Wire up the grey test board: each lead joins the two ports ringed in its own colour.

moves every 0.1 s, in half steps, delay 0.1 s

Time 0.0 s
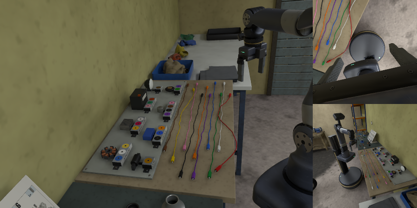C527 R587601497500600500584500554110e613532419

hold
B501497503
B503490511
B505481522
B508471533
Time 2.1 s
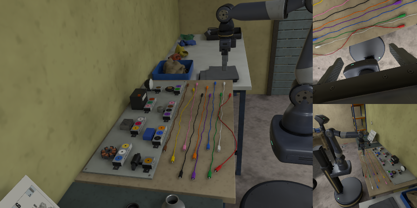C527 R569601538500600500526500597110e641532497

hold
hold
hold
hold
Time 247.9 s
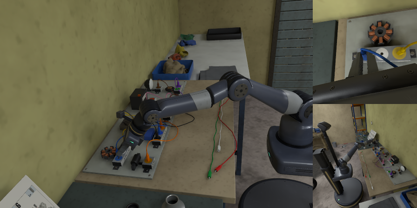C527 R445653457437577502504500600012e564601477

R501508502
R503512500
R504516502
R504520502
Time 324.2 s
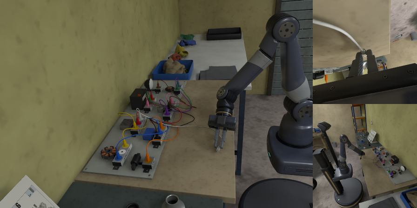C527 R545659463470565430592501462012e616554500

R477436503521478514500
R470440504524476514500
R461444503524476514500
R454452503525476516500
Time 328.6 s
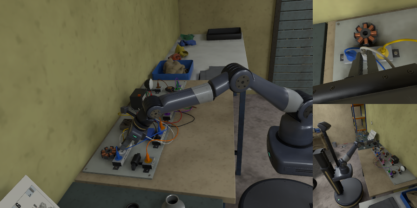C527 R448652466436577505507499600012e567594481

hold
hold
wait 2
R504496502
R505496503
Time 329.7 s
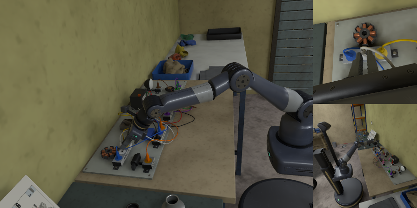C527 R448652467436577505507499600012e567594481

R499504498
R500506500
R501508502
R504514502
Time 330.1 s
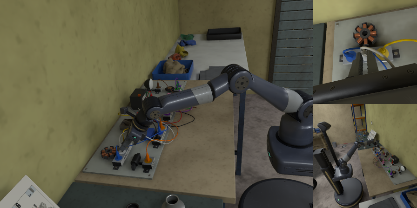C527 R447653466436577506508499600012e566595481

R504518502
R504522502
R504524502
R504526502
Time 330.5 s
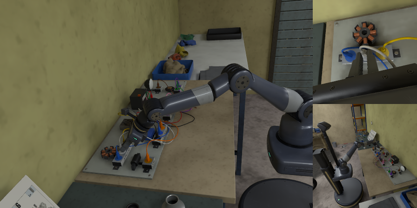C527 R447655466435576506508499600012e566594481

hold
R504520502
hold
hold
R504506502
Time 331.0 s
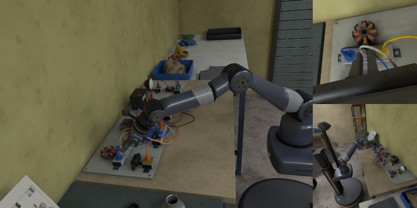C527 R447655466435576505507499600012e566594481

R504496502
R503494500
hold
hold
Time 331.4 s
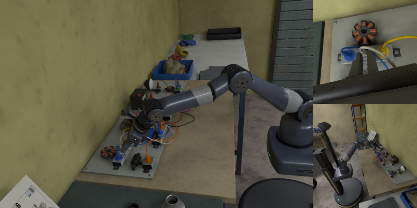C527 R447655466437577506508499600012e566595481

R503494500500500500510
R503494500500500500509
hold
R502498503
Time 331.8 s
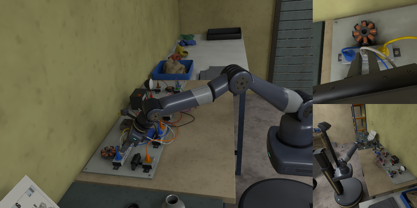C527 R447654466437577506508499600021e566595481

R507492502
R517482502
R532462498
R549442497500502503500
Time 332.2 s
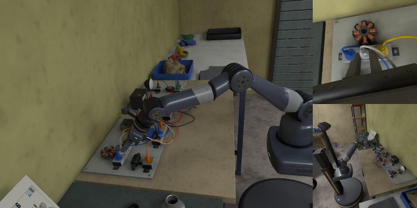C527 R450652466437577506508499600021e569590481

R560426498500504500500
R567420503500504500500
R569424519500506500500
R567436546500506500500
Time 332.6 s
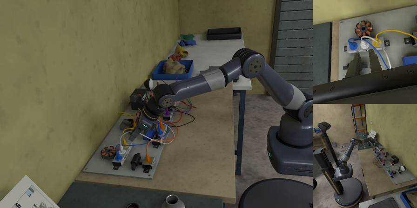C527 R463636466436577507510499599021e582575483

R557454575499506498500
R542478594499506498500
R534494603500506500500
R532498607500506500500
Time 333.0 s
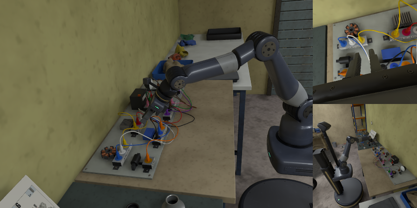C527 R473629483437577510515499599021e593565491

R529498607500506500500
R529500610500508500500
R529500607500506500500
R529500610500506500500
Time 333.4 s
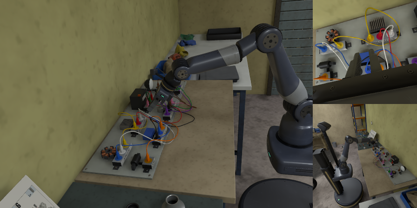C527 R479629506437577513519500598021e598562499

R528500608500506500500
R528500606500506500500
R531498609500508500500
R531498609500508500500
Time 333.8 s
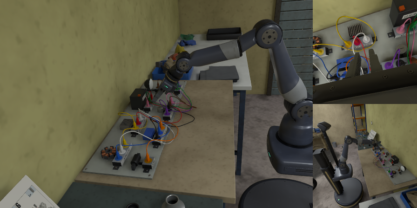C527 R485629530438577515523500597021e602560507

R529500607500506500500
R528502608501506502500
R518512606503506500500
R503528600502506499500
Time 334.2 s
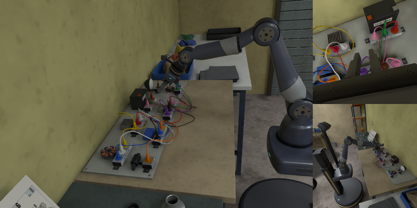C527 R491630553438576518528500596021e602561515

R484546582500506500500
R465558556
R461556531500504500500
R470542517500502500500
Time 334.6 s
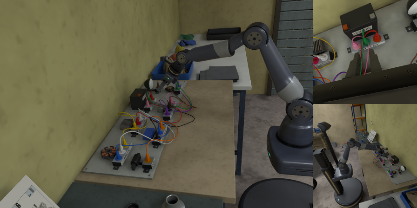C527 R486641569439577520531500595021e592569522

R482522507
R494506502
hold
hold
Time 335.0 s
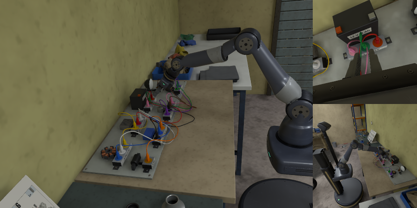C527 R482645570439577520531500595021e589572524

hold
hold
hold
R502500499
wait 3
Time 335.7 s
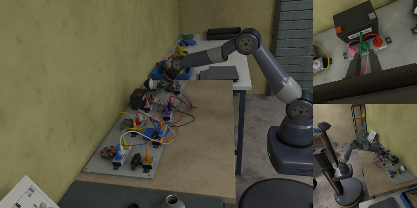C527 R482645570439577520531500595021e589572523

R494508502500500500496
R485518504
R479526506
R478528508
R481526508
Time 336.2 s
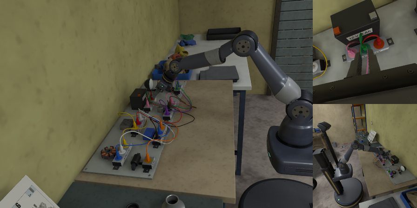C527 R479650571439577520531500595017e585576525

R482522507
R488516504
R493510503
R497506502
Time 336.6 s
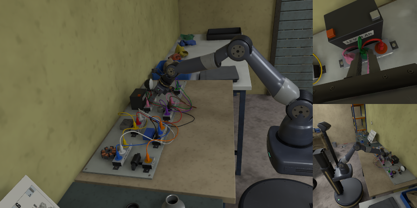C527 R475654573439577520531500595017e582580527

hold
hold
R502496499501500502483
hold
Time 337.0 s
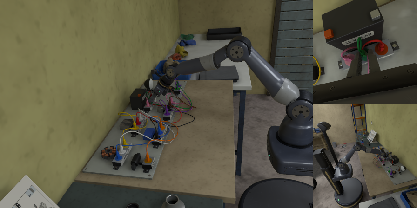C527 R474655573439577520531500595017e581580527

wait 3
R503498500
hold
hold
R503492500
R503486500
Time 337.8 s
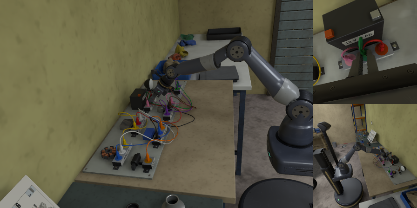C527 R474655573439577521531500595012e581580527

R503480500
R503476500
R503472500
R503482498
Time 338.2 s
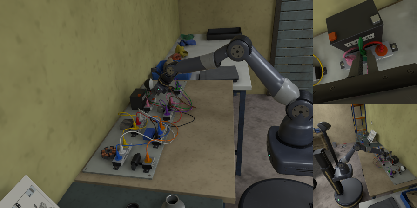C527 R475651573439576521531499595012e582579526

R502494499
hold
hold
hold
R502500496491502502500
